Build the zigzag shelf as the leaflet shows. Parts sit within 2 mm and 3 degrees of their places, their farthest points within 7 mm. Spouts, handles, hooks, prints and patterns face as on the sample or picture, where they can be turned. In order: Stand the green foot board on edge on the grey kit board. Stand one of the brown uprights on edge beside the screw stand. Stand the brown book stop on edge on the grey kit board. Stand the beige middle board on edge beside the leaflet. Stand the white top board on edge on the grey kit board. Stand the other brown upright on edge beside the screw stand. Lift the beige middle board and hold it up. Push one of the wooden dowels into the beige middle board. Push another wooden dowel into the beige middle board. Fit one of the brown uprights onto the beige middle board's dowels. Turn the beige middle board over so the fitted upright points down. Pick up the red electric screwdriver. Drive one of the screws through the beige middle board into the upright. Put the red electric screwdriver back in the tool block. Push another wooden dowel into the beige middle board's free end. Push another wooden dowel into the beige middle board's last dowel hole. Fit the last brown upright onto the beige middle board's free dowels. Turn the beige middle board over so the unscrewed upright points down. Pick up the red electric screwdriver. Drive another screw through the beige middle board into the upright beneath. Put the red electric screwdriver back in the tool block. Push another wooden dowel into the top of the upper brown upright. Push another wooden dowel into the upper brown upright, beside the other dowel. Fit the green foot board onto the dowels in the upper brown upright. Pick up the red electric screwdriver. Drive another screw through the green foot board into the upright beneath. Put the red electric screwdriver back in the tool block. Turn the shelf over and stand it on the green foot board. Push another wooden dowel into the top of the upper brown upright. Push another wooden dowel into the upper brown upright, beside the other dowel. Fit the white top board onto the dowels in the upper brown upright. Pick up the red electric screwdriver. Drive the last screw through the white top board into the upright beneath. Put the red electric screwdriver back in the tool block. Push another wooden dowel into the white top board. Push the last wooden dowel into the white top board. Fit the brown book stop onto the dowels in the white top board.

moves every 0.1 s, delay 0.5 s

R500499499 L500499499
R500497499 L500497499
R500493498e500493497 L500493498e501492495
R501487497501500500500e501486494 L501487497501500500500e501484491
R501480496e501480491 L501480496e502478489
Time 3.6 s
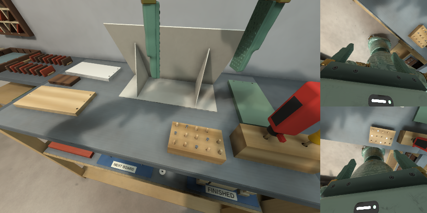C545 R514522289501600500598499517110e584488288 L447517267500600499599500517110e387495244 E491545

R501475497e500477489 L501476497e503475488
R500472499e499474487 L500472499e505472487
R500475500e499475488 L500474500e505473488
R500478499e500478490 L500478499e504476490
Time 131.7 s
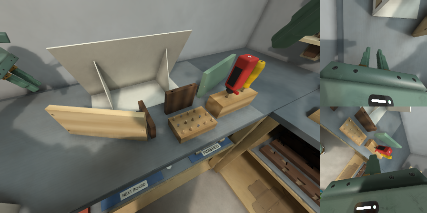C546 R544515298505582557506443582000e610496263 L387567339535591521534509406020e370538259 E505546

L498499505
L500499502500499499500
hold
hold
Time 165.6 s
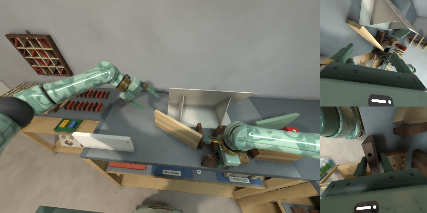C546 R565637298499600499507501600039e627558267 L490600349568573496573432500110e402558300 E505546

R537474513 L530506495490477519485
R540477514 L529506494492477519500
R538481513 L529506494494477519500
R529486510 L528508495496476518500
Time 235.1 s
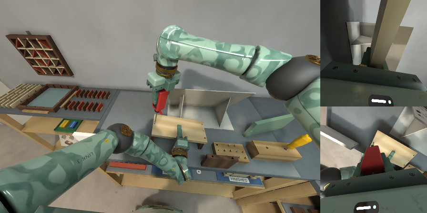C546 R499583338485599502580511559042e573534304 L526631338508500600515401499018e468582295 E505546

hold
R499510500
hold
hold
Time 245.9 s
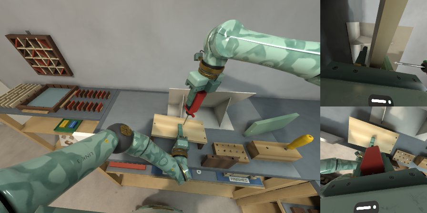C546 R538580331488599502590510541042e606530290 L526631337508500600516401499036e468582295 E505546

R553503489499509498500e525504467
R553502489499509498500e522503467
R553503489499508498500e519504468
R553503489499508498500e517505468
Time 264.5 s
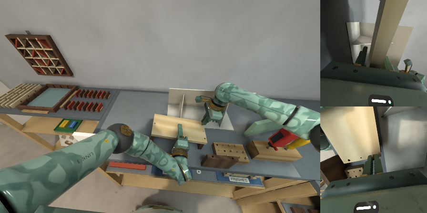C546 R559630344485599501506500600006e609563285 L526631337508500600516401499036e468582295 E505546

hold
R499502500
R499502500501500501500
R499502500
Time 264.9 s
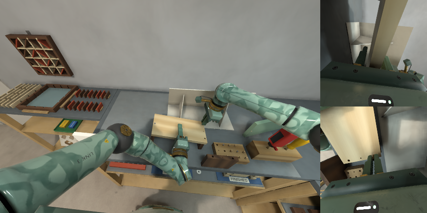C546 R559631344484599501506500600006e609564285 L526631338508500600516401499036e469582295 E505546

R499503500
R499502500
R500502500
hold
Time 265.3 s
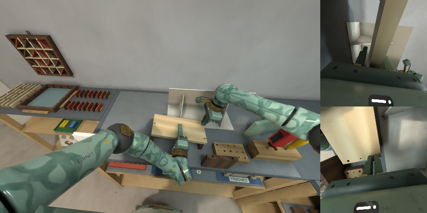C546 R559632344484599501506500600006e609564285 L526631337508500600516401499036e469582295 E505546

R499502499
R499502499
R499503500
R500503500500500501500
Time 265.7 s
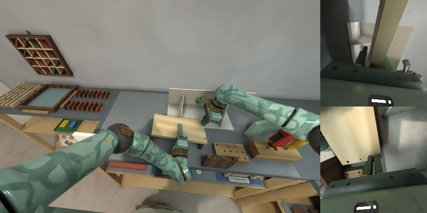C546 R558633344483599501506500600006e609565284 L526631337508500600516401499036e469582295 E505546

R500503500
hold
R499502500
R499502499
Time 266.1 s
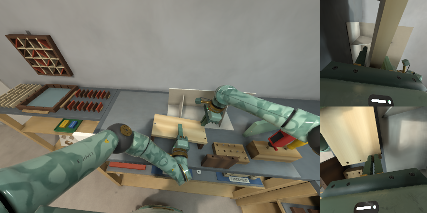C546 R558633344483599502506500600006e608565284 L526631337508500600516401499036e469582295 E505546

R499502500
R499502500
R498503500
R498503500500500501500
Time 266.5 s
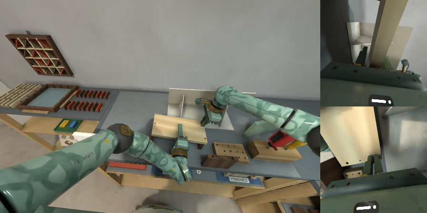C546 R558634344482598501506500600006e608566284 L526631337508500600516401499036e469582295 E505546

hold
R499503499
hold
hold
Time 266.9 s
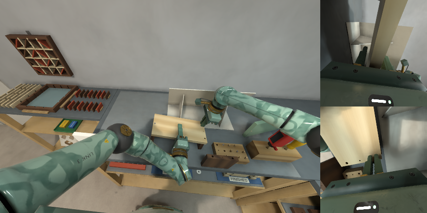C546 R558634344483598501506500600006e608566285 L526631338508500600516401499036e468582295 E505546

hold
R500500500500500500500
hold
hold
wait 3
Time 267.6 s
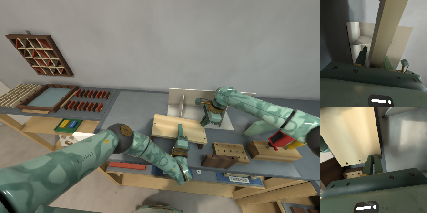C546 R558634344482598501506500600006e608566284 L526631337508500600516401499036e469582295 E505546

R500499500
hold
hold
hold
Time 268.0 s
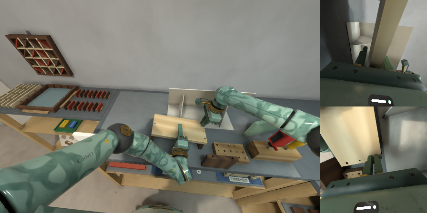C546 R558634344482598501506500600006e609566284 L527631337508500600516401499036e469582295 E505546

R500500500
hold
hold
hold
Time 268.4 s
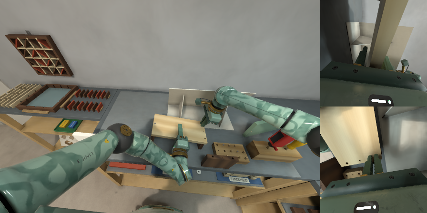C546 R558634344482598501506500600006e609566284 L526631337508500600516401499036e469582295 E505546

hold
hold
hold
hold
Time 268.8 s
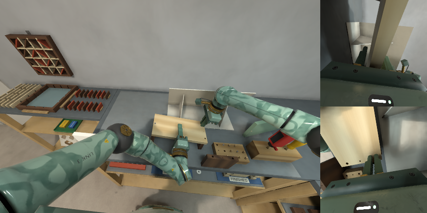C546 R558634344482598501506500600006e608566284 L526631337508500600516401499036e468582295 E505546

R499500500500500500511
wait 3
R500499499
R501494500
R503488501500500499500
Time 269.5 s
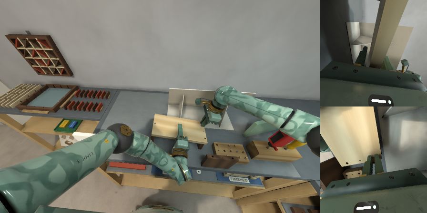C546 R558634344482598501506500600017e608566284 L526631337508500600516401499036e469582295 E505546

R504483502500500498500
R504482502500501497500
R503487501
R501495500499500499500
hold
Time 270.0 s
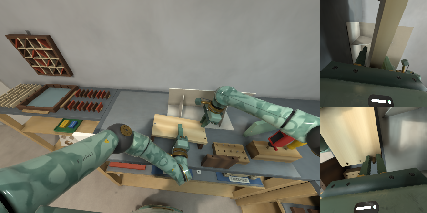C546 R559632344482598501506500600017e609565284 L526631337508500600516401499036e468582295 E505546

R500499500500500500483
hold
hold
hold
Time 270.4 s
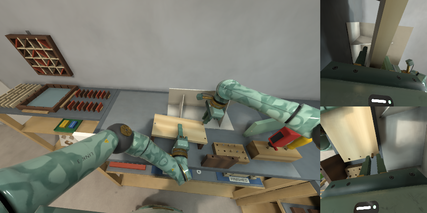C546 R560627345485599501507500600017e609562285 L526631337508500600516401499036e469582295 E505546

hold
R499502499
R499505499
R499508500
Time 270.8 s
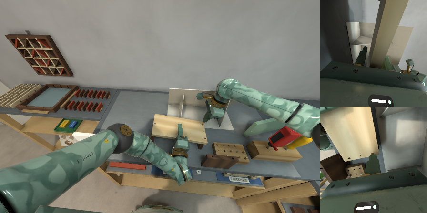C546 R560627345485599501507500600000e609562285 L526631337508500600516401499036e469582295 E505546

R499509500
R498509500
R498511499
R498510499
hold
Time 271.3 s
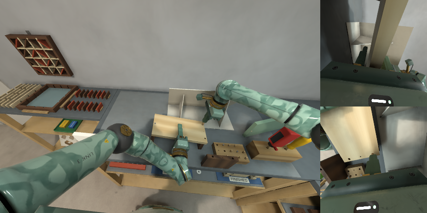C546 R560629345485599501507500600000e609562285 L526631337508500600516401499036e469582295 E505546

hold
R499503498
R501498498
R504491494499504499500
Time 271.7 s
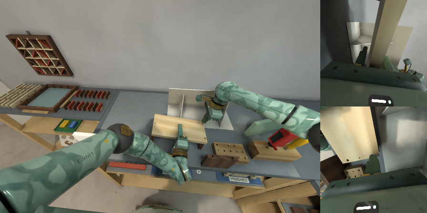C546 R559630346485599501507500600000e608563286 L526631338508500600516401499036e469582295 E505546

R506482489499509499500
R510480481498515499500
R514483476497521499510
R515488474496526498509
R514492474496529497507
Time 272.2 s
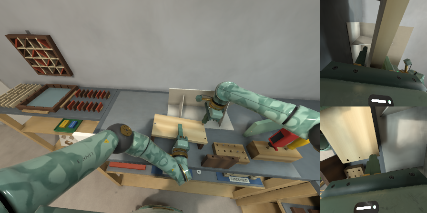C546 R560629344486599501509500600000e609562284 L526631337508500600516401499036e468582295 E505546

R513496475496530497500
R513499476496530498500
R513500477497530498500
R512500477497530497500
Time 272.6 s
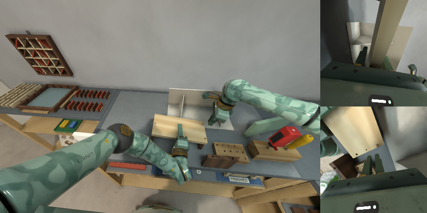C546 R565622336488599502537503593008e618557279 L526631337508500600516401499036e468582295 E505546

R512501477497530497500
R512503477498530498500
R513510476498530498500
R514518475498529497500
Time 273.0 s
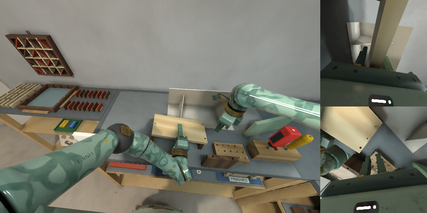C546 R571621326493600501573505568017e624554272 L526631337508500600516401499036e468582295 E505546

R514526475499526497500
R512529477499522498500
R509524482500516499500
R506516488500511499500
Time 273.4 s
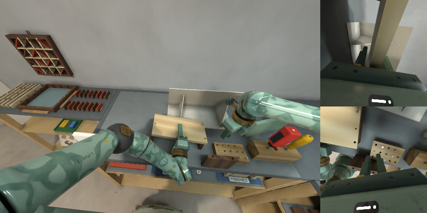C546 R577623316497600501595503530017e629552265 L526631337508500600516401499036e469582295 E505546

R503508494
hold
R500500500500500500500
hold
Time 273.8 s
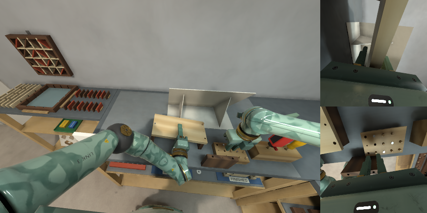C546 R582633307500600500600500498017e632555259 L526631337508500600516401499036e468582295 E505546

hold
hold
hold
R500506500
R500514500
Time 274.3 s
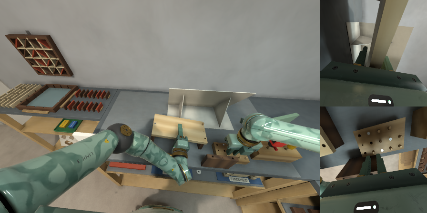C546 R583636306500600500600500493017e632556258 L526631337508500600516401499036e468582295 E505546

R500519500
R500519500
R500516500
R499511500
R500505499
hold
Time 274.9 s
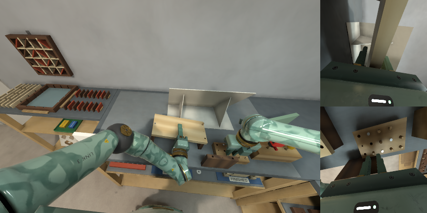C546 R583640306500600500600500493017e631558259 L526631337508500600516401499036e469582295 E505546

hold
R500500500500500500483
hold
hold
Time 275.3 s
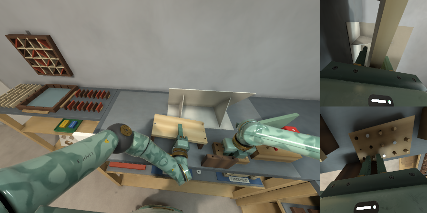C546 R583646306500600500600500493017e630560260 L526631337508500600516401499036e469582295 E505546

hold
hold
hold
R499499500
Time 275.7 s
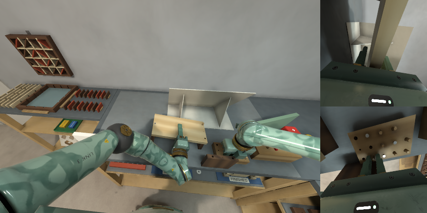C546 R583646306500600500600500493006e630560260 L526631337508500600516401499036e469582295 E505546

R499496500
R500492500
R500484499
R499477499
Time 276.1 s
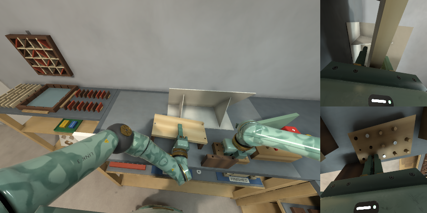C546 R583646306500600500600500493006e630560260 L526631337508500600516401499036e469582295 E505546

R497470501500498501500
R495468503500495501500
R491472507500489501500
R485479510500483502500
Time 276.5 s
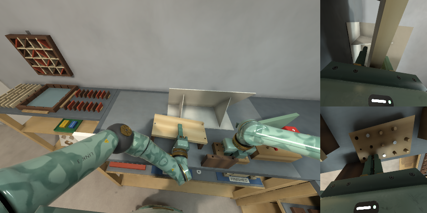C546 R583644306500600500600500493006e631559259 L526631337508500600516401499036e469582295 E505546

R480487515500478503500e492497518
R477493518501474504500e489500521
R475496520502472504500
R474497520503472504500
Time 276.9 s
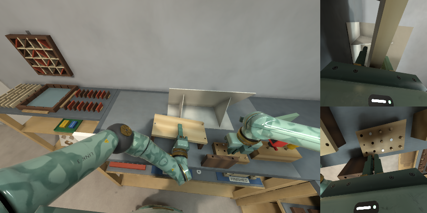C546 R581631307499600501600501498006e632554259 L526631337508500600516401499036e468582295 E505546

R474498519503472504500
R475498519503472504500
R477497518503474504500
R480498515503477504500
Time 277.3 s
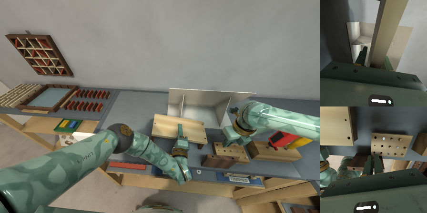C546 R573626313495600500595505532006e628554267 L526631337508500600516401499036e468582295 E505546

R484498511503483503500
R490499507502489502500
R495499503501494501500
R499499501501498500500
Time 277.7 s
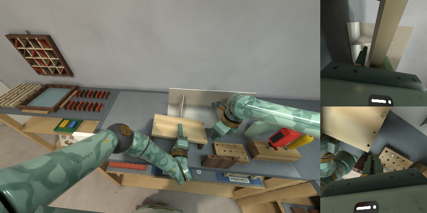C546 R561625322488599500570508571006e621557275 L526631337508500600516401499036e468582295 E505546

R500499500
hold
hold
hold
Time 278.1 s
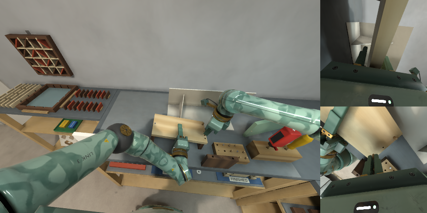C546 R556625326485599500556509582006e618558278 L526631337508500600516401499036e468582295 E505546

hold
R503502497
R505504494
R506506493
R505507493
R502509496
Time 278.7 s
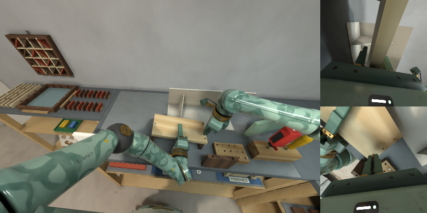C546 R556625326485599501556508583006e618558278 L526631337508500600516401499036e468582295 E505546

R500509499
R499507500
R499505500
R500504500
